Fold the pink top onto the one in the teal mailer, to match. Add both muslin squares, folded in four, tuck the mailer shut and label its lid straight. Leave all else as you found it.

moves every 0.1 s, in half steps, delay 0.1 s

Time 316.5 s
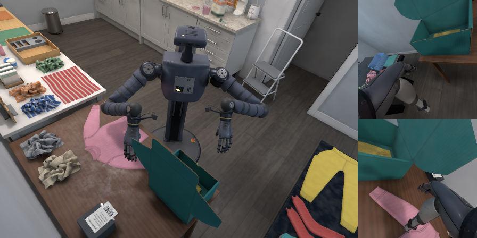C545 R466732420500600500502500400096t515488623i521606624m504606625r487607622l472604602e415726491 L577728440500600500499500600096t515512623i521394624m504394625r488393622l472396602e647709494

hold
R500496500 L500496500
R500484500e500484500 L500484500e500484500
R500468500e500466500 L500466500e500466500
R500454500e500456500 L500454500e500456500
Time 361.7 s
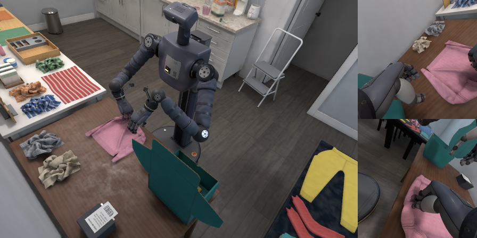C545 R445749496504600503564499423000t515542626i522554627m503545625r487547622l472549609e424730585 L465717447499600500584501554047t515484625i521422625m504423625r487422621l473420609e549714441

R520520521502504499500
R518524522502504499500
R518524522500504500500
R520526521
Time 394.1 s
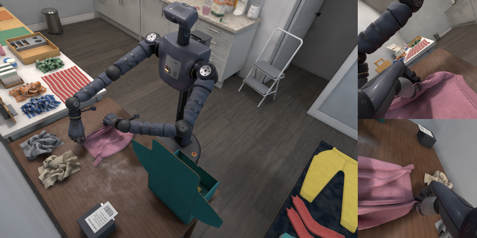C545 R386754447504599512516511402000t514541625i521553626m504553626r488547621l472549610e416694533 L419752480469589533567545440000t515460624i521447626m503450625r487453622l472451609e527713447

R509510491504504503500 L514520488509500509500
R504504498503502501500
hold
hold
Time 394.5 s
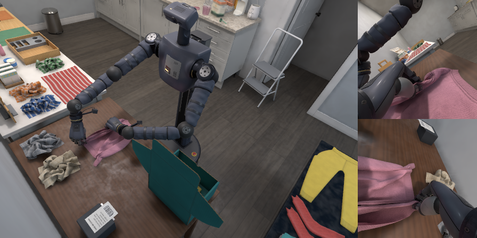C545 R387756446503599514514514402000t514541625i521553626m504553626r488547621l472549610e417694531 L421755478465587536565550442000t515460624i521447626m503450625r487453622l472451609e529717448

hold
hold
R503504496t506542476i497475488m501487493r500501501l500501500 L502504499t506461477i498526487m502510494l500499500
R504508496t504526487i499487494m501497496r499509501l499507501 L502508499499502503500t504476489i499511495m501500498r499492501l499493501
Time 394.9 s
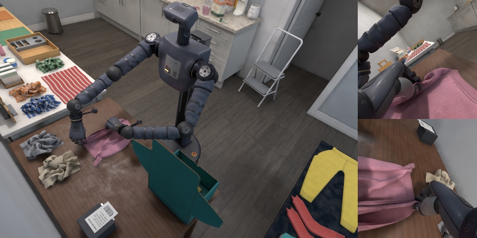C545 R387756446503599514514514402000t514541625i521553626m503553626r488547621l472549610e417694531 L421755478466587536565550442000t515460624i521447626m504450625r487453622l472451609e529717448

R504510496t501497498i499507499m501512499r499521502l498519501 L504508498t501502498i500493499m500487500r499479502l499482501
R505510497t501480500i499517500m501516500r499523501l500520500 L504508498t500518500i500482499m498482500r500479500l500480500
R504506498t501475501i498519500m501517501r501514500l501519499 Lt500523501i500481499m499484500r501486499l501482499
R502502499t501480501i499515499m501512501r501508498l502510499 L502502499i500485499m499488500r501492498l502491499
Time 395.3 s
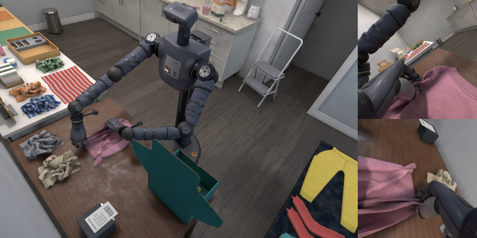C545 R389758445503599514514514402025t515527624i521568626m503567625r487570623l471570610e419694529 L422757478465586536564550442026t515473624i521432626m504433625r487432623l472430610e529718449

R502500499500502500500t500493500i500505499m501506500l501505499 Lt500507500i500495499m500495500r500495499l501495500
Rm500502500 Lt500501500
R500500500t500501500r500501500 L502500499i500501500
Rt500501500i500499500 Lt500499501i500501501
